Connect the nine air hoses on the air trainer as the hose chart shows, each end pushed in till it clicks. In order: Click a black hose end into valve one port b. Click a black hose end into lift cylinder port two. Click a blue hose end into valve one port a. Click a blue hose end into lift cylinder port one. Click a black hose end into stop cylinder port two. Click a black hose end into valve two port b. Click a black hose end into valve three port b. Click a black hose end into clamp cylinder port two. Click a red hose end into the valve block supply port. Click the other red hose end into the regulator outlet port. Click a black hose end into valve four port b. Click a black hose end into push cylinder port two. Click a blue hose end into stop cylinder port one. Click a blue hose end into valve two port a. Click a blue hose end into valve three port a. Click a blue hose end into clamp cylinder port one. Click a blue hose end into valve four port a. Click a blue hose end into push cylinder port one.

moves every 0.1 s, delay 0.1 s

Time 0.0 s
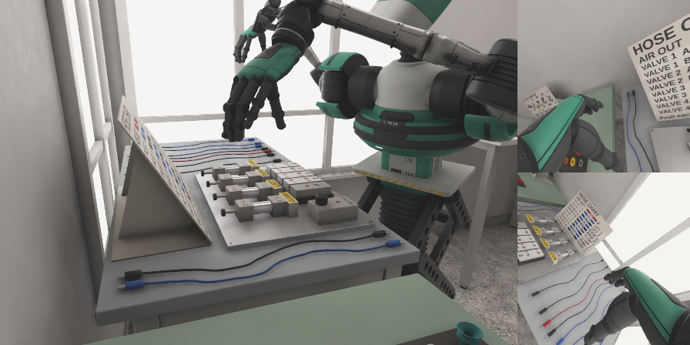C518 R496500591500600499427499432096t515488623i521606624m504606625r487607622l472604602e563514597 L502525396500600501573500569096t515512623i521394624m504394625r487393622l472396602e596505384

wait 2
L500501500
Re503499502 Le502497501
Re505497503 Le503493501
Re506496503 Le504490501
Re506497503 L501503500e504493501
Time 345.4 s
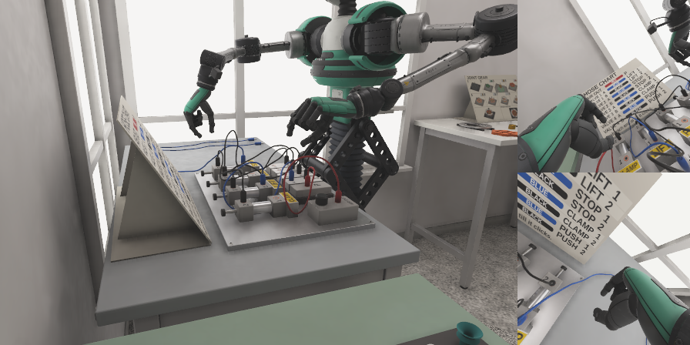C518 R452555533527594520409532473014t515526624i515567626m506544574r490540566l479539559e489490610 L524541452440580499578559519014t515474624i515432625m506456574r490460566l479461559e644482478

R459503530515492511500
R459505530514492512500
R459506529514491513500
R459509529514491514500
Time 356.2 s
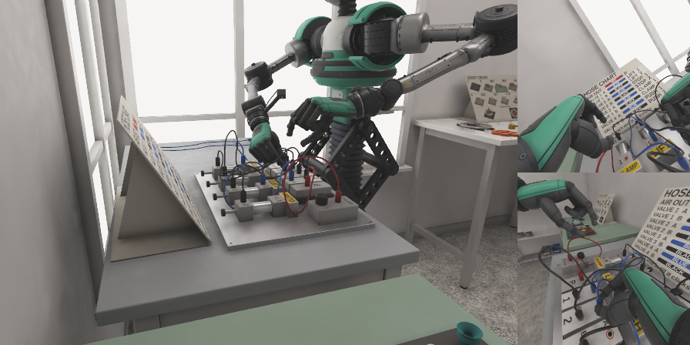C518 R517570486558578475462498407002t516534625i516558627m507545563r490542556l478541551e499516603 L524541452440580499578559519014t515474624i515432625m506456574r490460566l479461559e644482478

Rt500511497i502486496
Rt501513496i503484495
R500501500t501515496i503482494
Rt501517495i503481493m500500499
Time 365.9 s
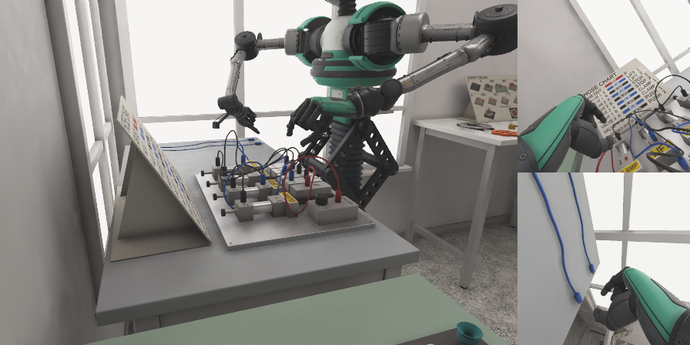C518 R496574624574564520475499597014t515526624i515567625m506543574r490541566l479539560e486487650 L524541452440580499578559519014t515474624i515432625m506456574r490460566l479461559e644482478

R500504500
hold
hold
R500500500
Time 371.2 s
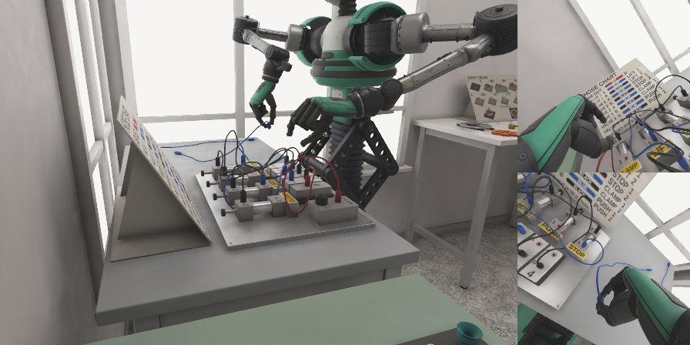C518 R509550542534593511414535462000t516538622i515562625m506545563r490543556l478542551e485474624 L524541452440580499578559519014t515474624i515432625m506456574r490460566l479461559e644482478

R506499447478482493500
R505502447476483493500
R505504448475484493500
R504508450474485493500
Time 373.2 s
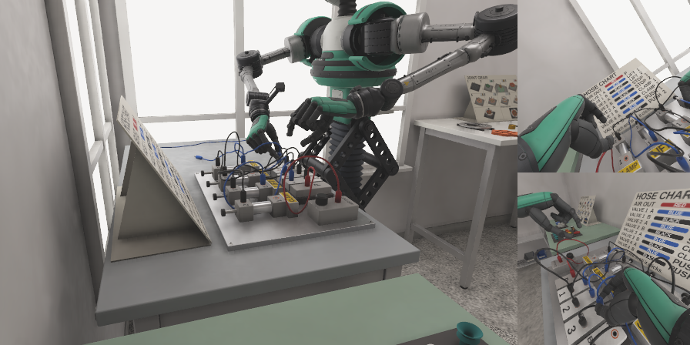C518 R513566498554577466447500415001t516536624i516560626m506544563r490543557l478542551e490505615 L524541452440580499578559519014t515474624i515432625m506456574r490460566l479461559e644482478

R498500505
R496499511
R494499514
R495500513
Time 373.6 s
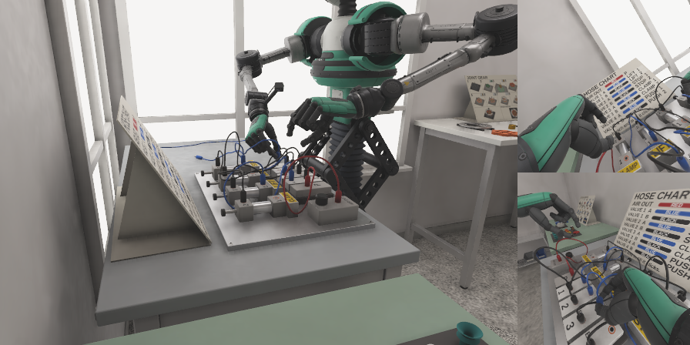C518 R512565501554577466447500415001t516536624i516560626m506544564r490543557l478542551e489505618 L524541452440580499578559519014t515474624i515432625m506456574r490460566l479461559e644482478

R497504508
R500507502
R502506495
R504502491
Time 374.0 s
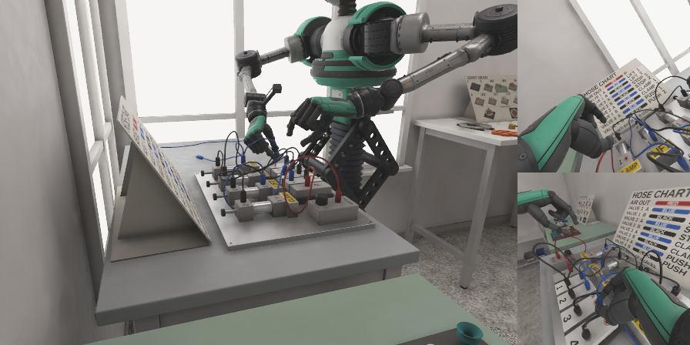C518 R511567502554577466447500415001t516536624i516560626m506544564r490543557l478542551e489505619 L524541452440580499578559519014t515474624i515432625m506456574r490460566l479461559e644482478

R505499490
R504499491
R503500494
R502500497
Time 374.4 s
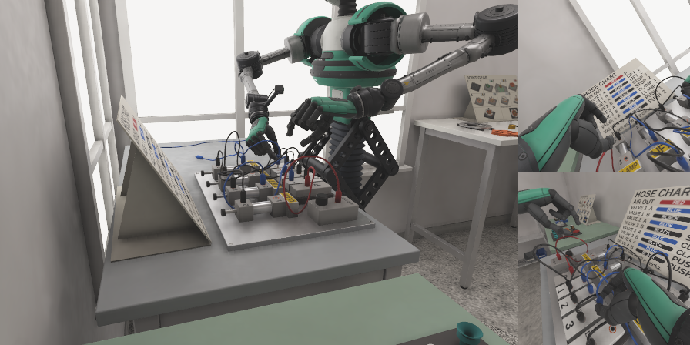C518 R513567499554577466447500415001t516536624i516560626m506544564r490543557l478542551e490506616 L524541452440580499578559519014t515474624i515432625m506456574r490460566l479461559e644482478

R500500499
hold
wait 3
R500501500
R500503500
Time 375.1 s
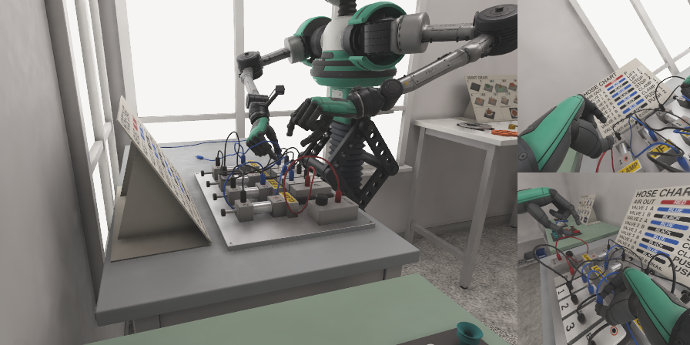C518 R513568499554577466447500415001t516536624i516560626m506544564r490543557l478542551e490506616 L524541452440580499578559519014t515474624i515432625m506456574r490460566l479461559e644482478

R501504500
R501503500
R500502500
hold
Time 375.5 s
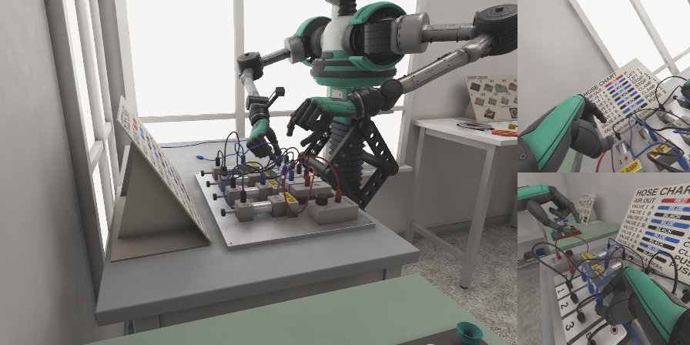C518 R513569498554577466447500415001t515536624i516560626m506544564r490543557l478542551e491507615 L524541452440580499578559519014t515474624i515432625m506456574r490460566l479461559e644482478

R500501501
hold
R500501500
hold
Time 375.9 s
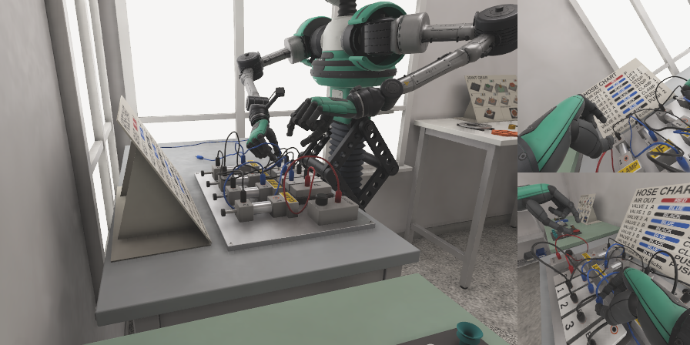C518 R513569499554577466447500415001t515536624i516560626m506544564r490543557l478542551e491507615 L524541452440580499578559519014t515474624i515432625m506456574r490460566l479461559e644482478

hold
Rt500509498i501490497
Rt501511497i502489496m500501499r500500499
Rt501513496i502487495
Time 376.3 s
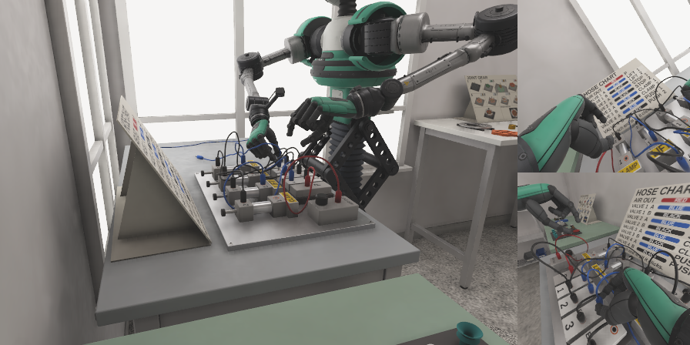C518 R513569499554577466447500415001t516536624i516559625m506544564r490543557l478542551e491507615 L524541452440580499578559519014t515474624i515432625m506456574r490460566l479461559e644482478

R500501500500500499500t501517494i503483494
R499501500t501520492i503480492
R499501500500500499500t502523490i504477490
R499502500t502526489i505474488
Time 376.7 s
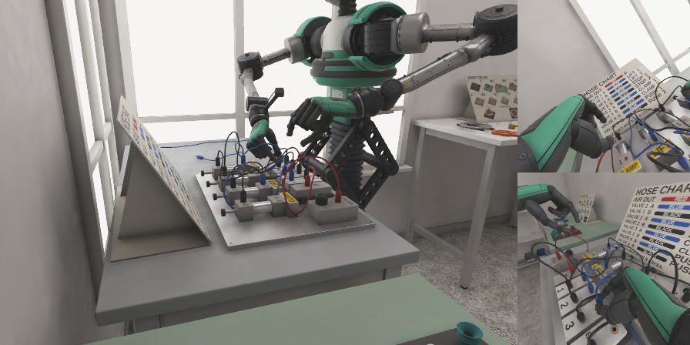C518 R513569499555576466447500415000t516537624i516559625m506545563r490543556l478542551e491507615 L524541452440580499578559519014t515474624i515432625m506456574r490460566l479461559e644482478

R500503500
hold
R500503500
hold
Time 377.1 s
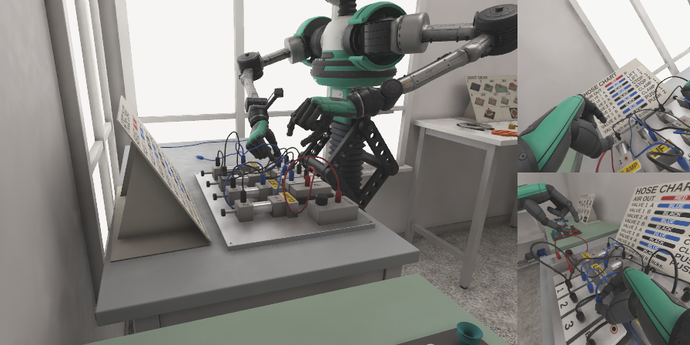C518 R513570499555576466447500415000t516537624i516559625m506545563r490543556l478542551e491507615 L524541452440580499578559519014t515474624i515432625m506456574r490460566l479461559e644482478

R500504500
R500505501
R500506501
R500505500
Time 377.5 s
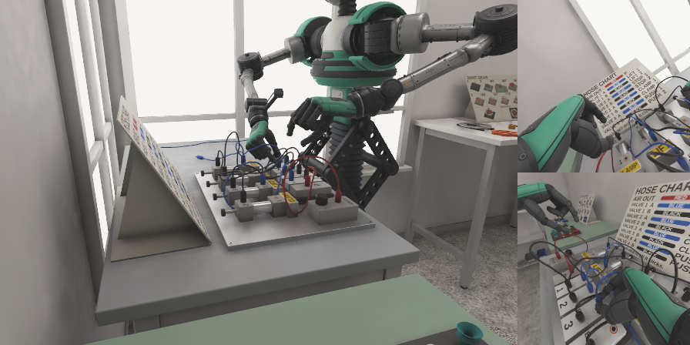C518 R513571499555576466447500415000t516537624i516559625m506545563r490543556l478542551e491507615 L524541452440580499578559519014t515474624i515432625m506456574r490460566l479461559e644482478

hold
hold
R501506500t502527488i505473487
R501509500
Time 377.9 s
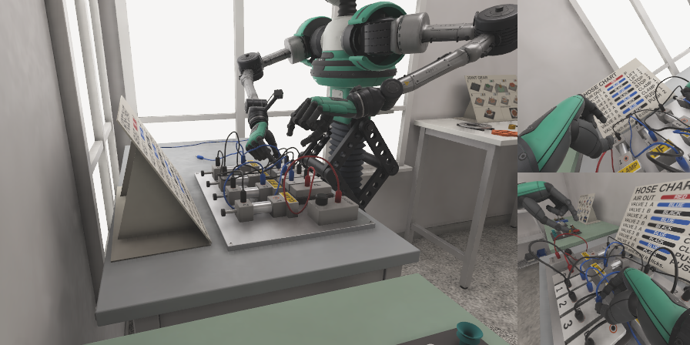C518 R512571499555576465447500415000t516537624i516559625m506545563r490543556l478542551e491508615 L524541452440580499578559519014t515474624i515432625m506456574r490460566l479461559e644482478

R501511501t502528487i505472486
R501512502
R501512502
R502513502
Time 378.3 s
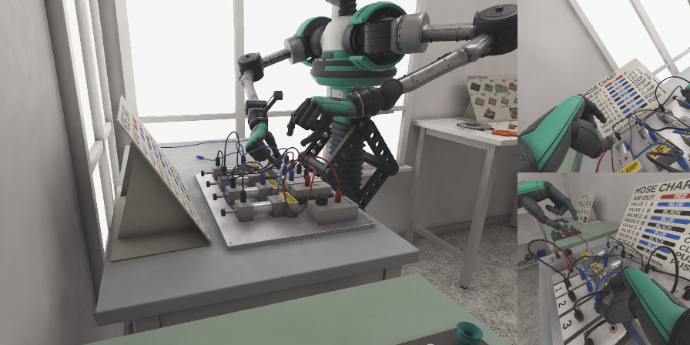C518 R512572499555576465447499415000t519538624i517559625m506545563r490543556l478542551e491508615 L524541452440580499578559519014t515474624i515432625m506456574r490460566l479461559e644482478

R502513502
R502513502
Rt501519491i504478489
Ri504477489
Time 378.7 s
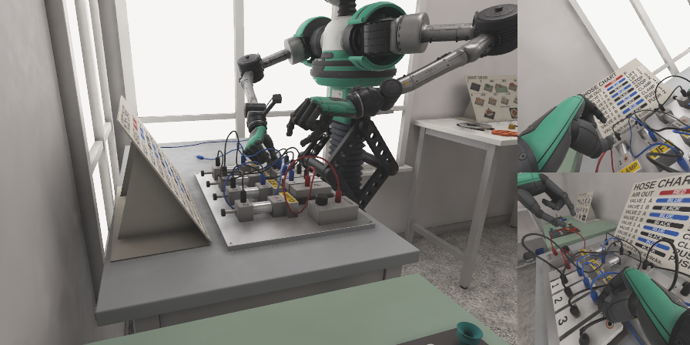C518 R511575500555576465447500415000t517545621i517554624m506545563r490543556l478542551e491509615 L524541452440580499578559519014t515474624i515432625m506456574r490460566l479461559e644482478

Rt498492503i499504502m500498512r500497510l501497509
Ri499501502
Ri500500502
Ri500498501
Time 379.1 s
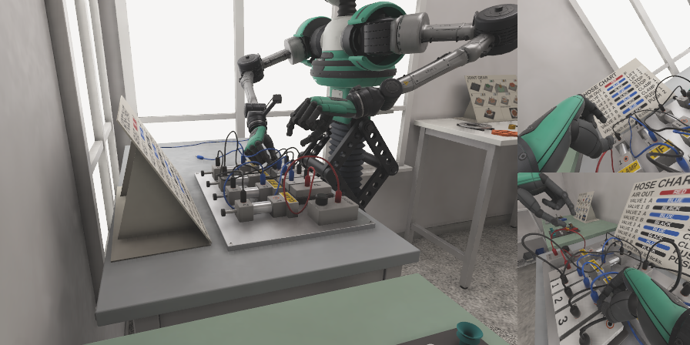C518 R511574500555576465447500415000t516541623i516554625m506543573r490540565l479539559e491509615 L524541452440580499578559519014t515474624i515432625m506456574r490460566l479461559e644482478

Ri501496500
R505504499t498492501i499508500
R503501500t498486501i498516499
R502500500t497484501i498518498
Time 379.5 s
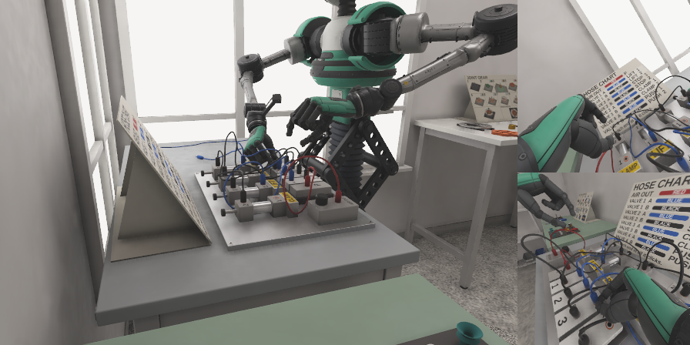C518 R511574500555576465447500415000t517538624i516554625m506543574r490540566l479539560e491509615 L524541452440580499578559519014t515474624i515432625m506456574r490460566l479461559e644482478

R500500500t497486500i498516498
Rt498491500i499510499
Rt498493500i500499501
Ri500494502
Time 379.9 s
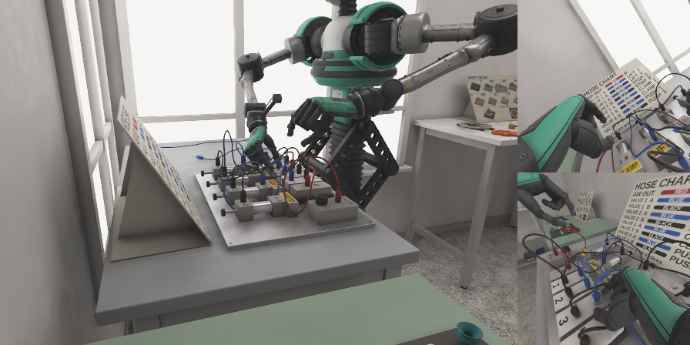C518 R511574499555576466447500415017t516526624i515572623m506543575r490540566l479539560e491508615 L524541452440580499578559519014t515474624i515432625m506456574r490460566l479461559e645482478

Rt498496501
R501498500t497497501
R502494499i500498500
R502489498t497500500
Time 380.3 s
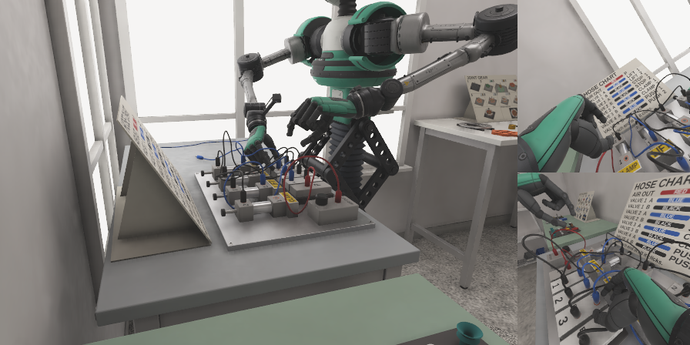C518 R512574500555576466447501415016t514523624i515566625m506543574r490540566l479539560e491508615 L524541452440580499578559519014t515474624i515432625m506456574r490460566l479461559e644482478

R503485497t499502500
R503486497t501504500
R503488498t502504500e498492498
R501491499t502504500
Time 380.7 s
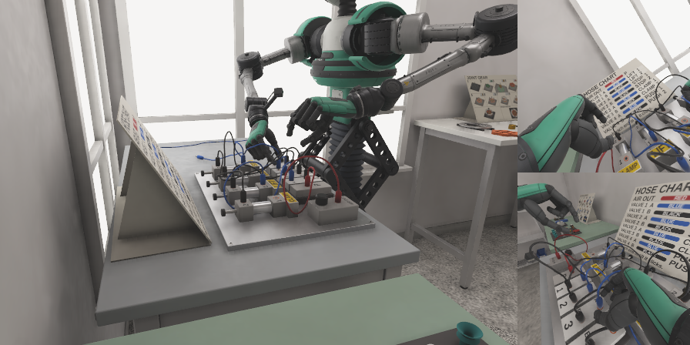C518 R513568499555576466447500415014t513525625i515566625m506543574r490540566l479539560e490506615 L524541452440580499578559519014t515474624i515432625m506456574r490460566l479461559e644482478

R501495499
hold
R500498500
hold
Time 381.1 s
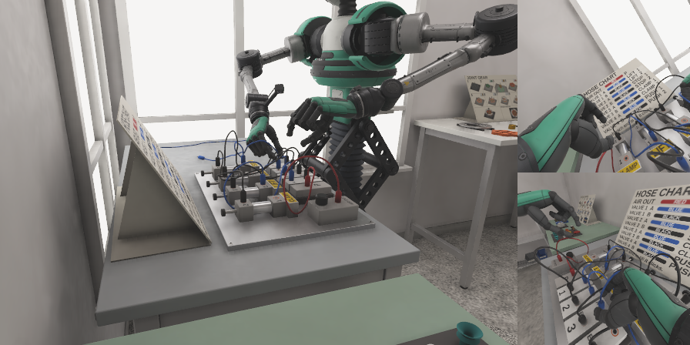C518 R513567498555576466447500415011t515528625i515565625m506543574r490540566l479539560e490505615 L524541452440580499578559519014t515474624i515432625m506456574r490460566l479461559e644482478

Ri500499500
R500500500
hold
hold
hold
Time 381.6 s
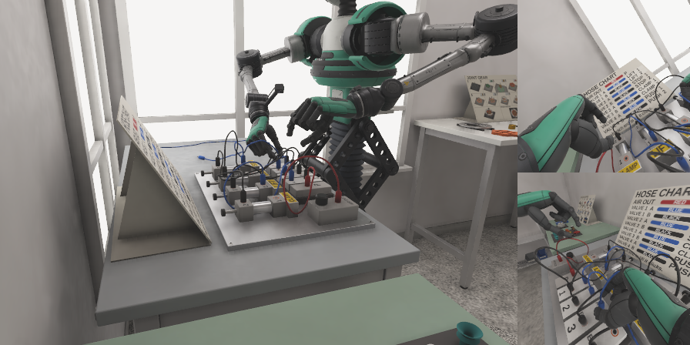C518 R513567498555576466447500415010t515529625i515565625m506543574r490540566l479539560e490505615 L524541452440580499578559519014t515474624i515432625m506456574r490460566l479461559e644482478

R499500500t500505500i500495500
R498501499
Rt500505500i500495500
Rt500505500i501495500
Rt500505500i501495500
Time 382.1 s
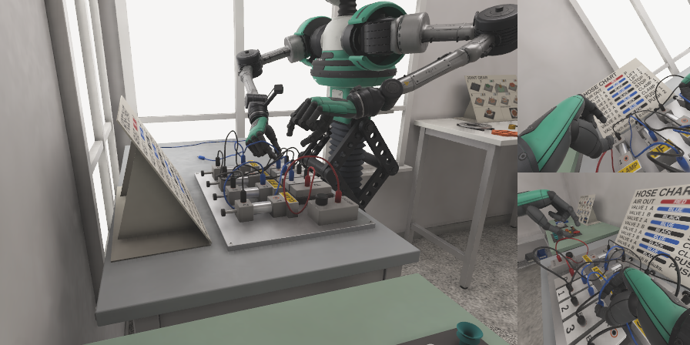C518 R513567498555576466447500415002t515534625i516559626m506543574r490540566l479539560e490504615 L524541452440580499578559519014t515474624i515432625m506456574r490460566l479461559e644482478

Rt500505500i501495500
Rt500505500i500495500
Rt500502500i500497500
R501503501t501510497i502490497m500500499r500500499l500501499
